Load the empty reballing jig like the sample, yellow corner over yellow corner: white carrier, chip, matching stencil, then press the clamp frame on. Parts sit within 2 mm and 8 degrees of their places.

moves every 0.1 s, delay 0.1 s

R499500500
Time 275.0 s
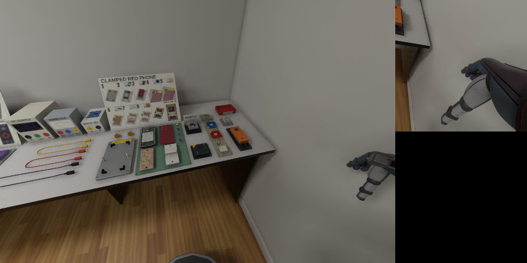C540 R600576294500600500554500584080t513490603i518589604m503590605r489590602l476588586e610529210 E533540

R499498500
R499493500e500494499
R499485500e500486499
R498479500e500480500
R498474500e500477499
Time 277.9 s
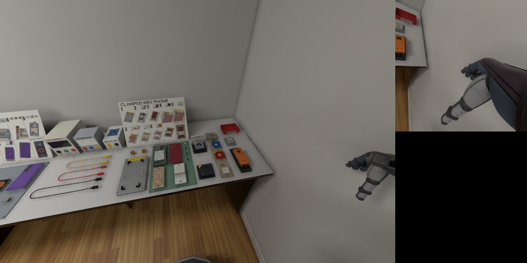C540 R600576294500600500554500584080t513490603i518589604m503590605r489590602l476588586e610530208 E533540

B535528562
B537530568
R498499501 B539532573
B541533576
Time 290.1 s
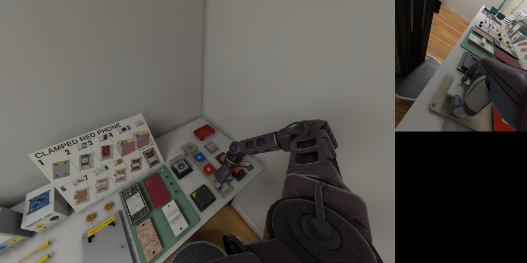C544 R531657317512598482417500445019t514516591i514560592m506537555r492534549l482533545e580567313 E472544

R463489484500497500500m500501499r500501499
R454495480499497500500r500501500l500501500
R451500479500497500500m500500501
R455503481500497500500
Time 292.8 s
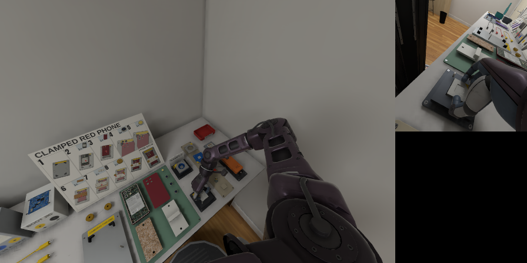C544 R506659306519595474421498438020t514516591i514560592m505538554r491535548l482535544e561574322 E472544

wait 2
Rt500502499i501497499
Rt499500500i500499500
Rt500498500i500502500
Rt499495500i499505500
Rt499495500i499506500
Rt499498500m500499503r500500502l500499502
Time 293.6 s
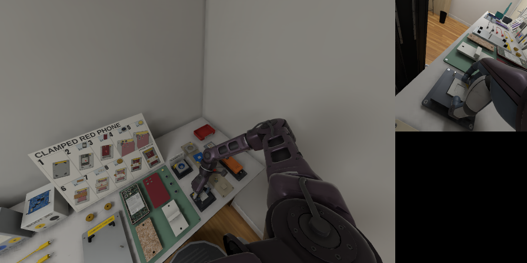C544 R506660306518595474421498438023t514514591i514562592m505538554r491535548l482535544e561574322 E472544

Rm500499504r500499503
hold
R500495500t501512500i501489500m500500506r500499505l501499504
R501485501t500505499i500497499m500500504
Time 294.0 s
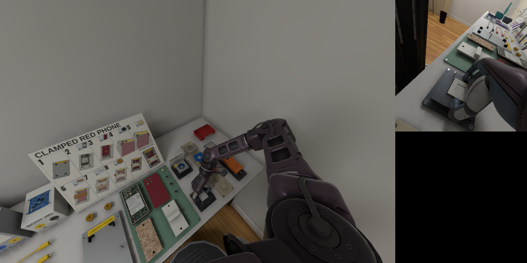C544 R506660306519595474421498438026t513512591i513566592m505537558r491534551l481534546e561574322 E472544

R505482505504500501500t501504498i501496498m500500501r500500501l501500501
R511486511510500503500t500502498i500498498m500500497r500500498l500500498e518482496
R515494515516499506500t501505500i500496500m500500501r500500501l500500501
R517498517519499507500t500502501i500496501
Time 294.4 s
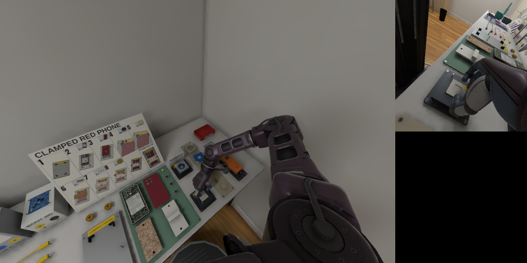C544 R508654308517596479421501438016t514519590i514559590m506536560r491534553l482533548e565569321 E472544

R518501517519499507500t501502501i500496501
R518502518519499507500t500502500
R518503517520498508500t500499500i500499500
R517503517520498508500t500502499i500497499m500500499r500500499l500500499
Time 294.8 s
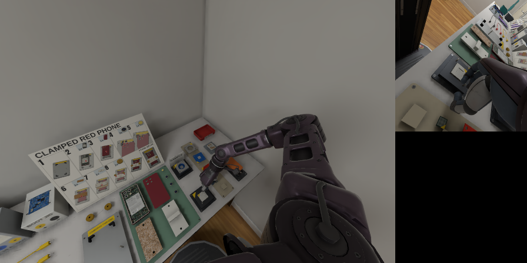C544 R515655317507600505422508439010t514523590i515555591m505536562r491534555l482533550e575565316 E472544

R516503516519499507500t500501500i500499500m499500500r501500500l501500500
R515503515517499506500i500498499
R512502511513499505500i500501501m500500501r500500501l500500501
hold
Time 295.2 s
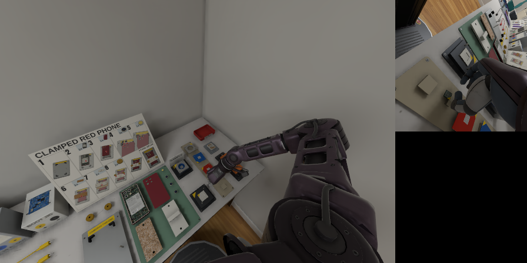C544 R521656324496595530422516440008t514524590i515553591m505536562r492534555l483533550e584564310 E472544

hold
hold
R499505500
R500511500501500500500
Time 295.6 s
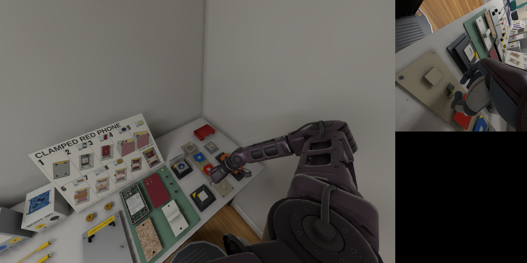C544 R523656326494593536421518441008t514524590i515554592m505536562r492534556l482533550e586564308 E472544

R500513499
R499511499
R499509499
R499507500
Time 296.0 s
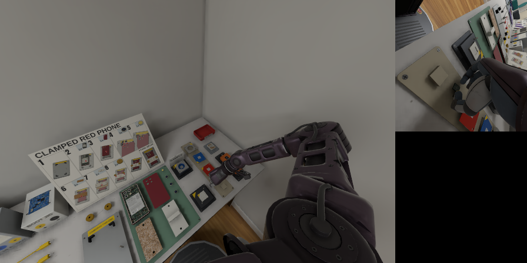C544 R523661326494593536421518441008t514524590i515554592m505536562r492534556l482533550e584566310 E472544

R499504499
hold
hold
R500501500498499501500
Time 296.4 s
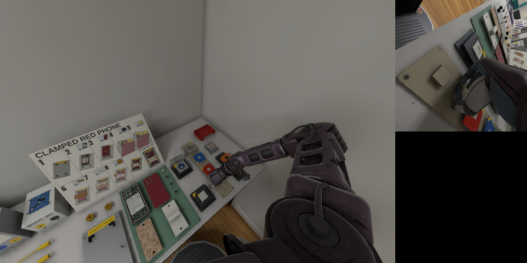C544 R523662326493593536421518441008t514524590i515553591m505536562r492534556l482533550e583567310 E472544

R500501500497499503500t500505500i500496500
hold
Ri500495500
Rt500498500i500499500
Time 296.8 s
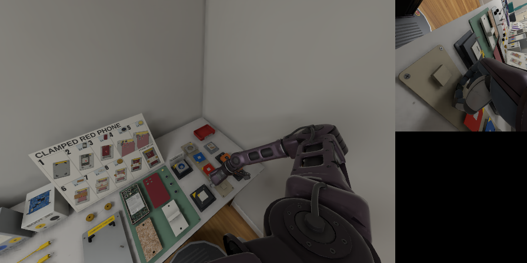C544 R523663326490594534421514440004t514527591i515551591m505536562r492534556l482533550e584568309 E472544

Rt501500499i501497499m500500499r500500499l500500499
Rt501502498i501497498m500500497r500500497l501500498
Rt501504498i501496498
Rm500500497r500500497l501500498
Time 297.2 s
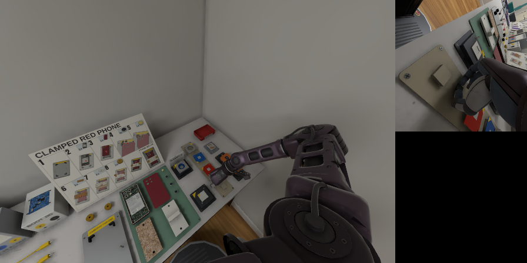C544 R523663326491594534421514440004t515527590i516550591m505536560r492534554l482533549e584568309 E472544

Rm500500497l500500498
Rt500503499i500497499r500500498l500500498
Rt500502500m500500498r500500498l500500498
R499500500i500498500m500501498r500501498l500501498
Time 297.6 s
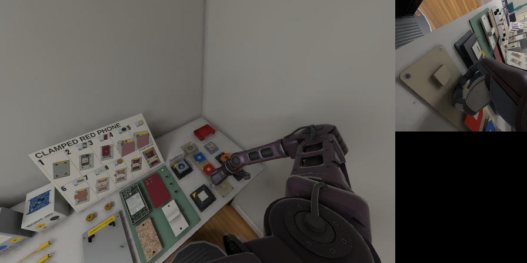C544 R523663326491594534421514440003t515527590i515550591m505536557r492534551l482533547e584568309 E472544

R499498500m500501499r500501499l500501499
R499493500
R499488499500496499500m500500501l500500501
R499486499499490498500
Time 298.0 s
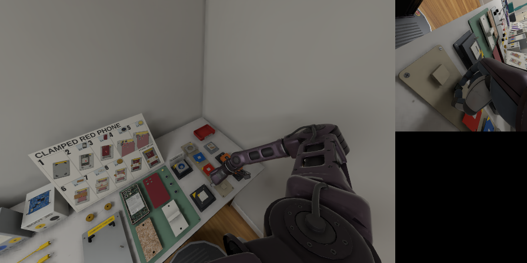C544 R523661326491594534422514439004t515527590i515550592m505537556r492534550l482534545e584568309 E472544

R499486499498485497500
R497487498497481496500
R495489495497480495500
R493492493498480495500
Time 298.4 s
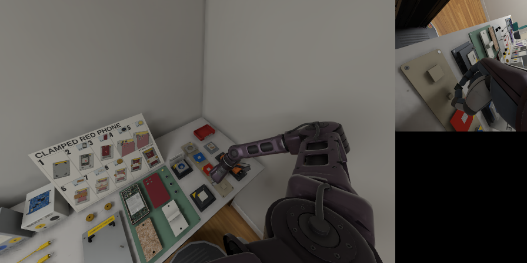C544 R522656326488595529437515424004t515527590i515550592m505537557r492534550l482534546e584566310 E472544

R492494491498480495500
R491496491498479495500
R491498490497479496500e483500513
R491499490497480496500
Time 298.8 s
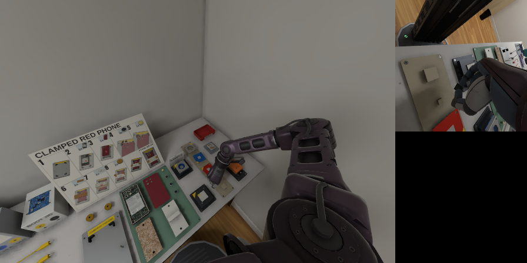C544 R520654322487596523462516409004t515527590i515550592m505537557r492534550l482534546e579566313 E472544

R491499490498480495500
R490500490498480495500
R490500490497480495500
R491500490497480495500
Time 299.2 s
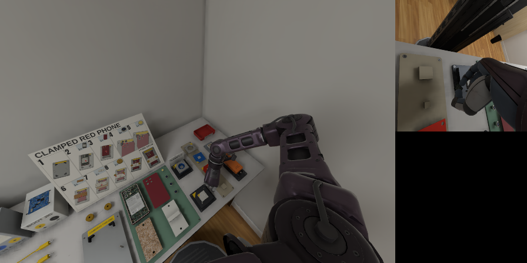C544 R516654318487598516490514402004t515527590i515550592m505537557r492534550l482534546e571567318 E472544

R491499490498480495500
R491499490498480496500
R491500489498480496500e475501510
R491500489498479495500e473500510
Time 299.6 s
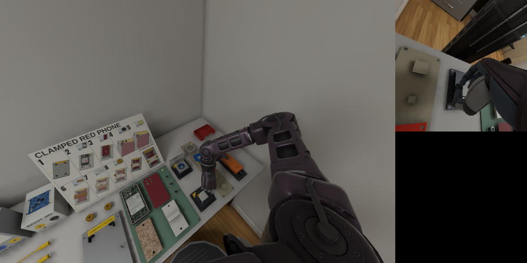C544 R513654314490599509519511402004t515527590i515550592m505537557r492534550l482534546e563568323 E472544

R490499490498480495500e472501509
R490500490497480495500
R490500490497480496500
R491500489498480496500e468497507
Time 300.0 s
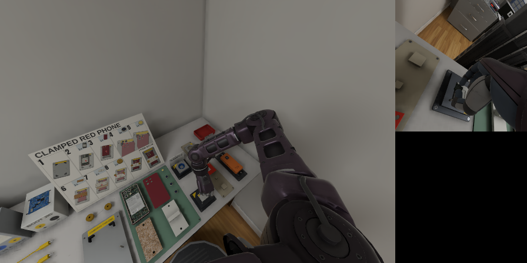C544 R510654310495600504546506411004t515527590i515550592m505537557r492534550l482534546e552569326 E472544

R491502489498481496500e466496506
R491504490498484496500e468499504
R493509492499488497500e478508500
R496512495e487509499
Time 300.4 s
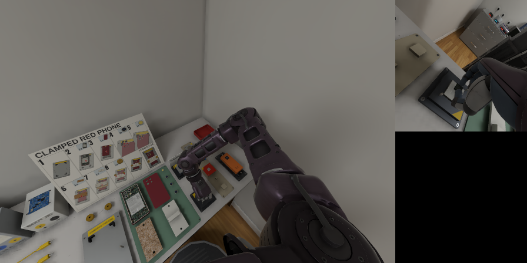C544 R507655306499600500566500425004t515527590i515550592m505537557r492534550l482534546e539568328 E472544

R499512497
hold
hold
Rt499501499i501497498r500500501
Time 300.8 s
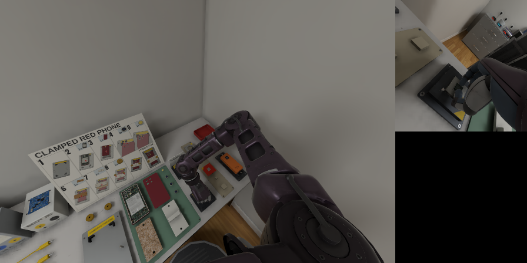C544 R506659305500600500568500427004t515527590i515550592m505537557r492534550l482534546e535571328 E472544

hold
hold
R499500499
R499501499
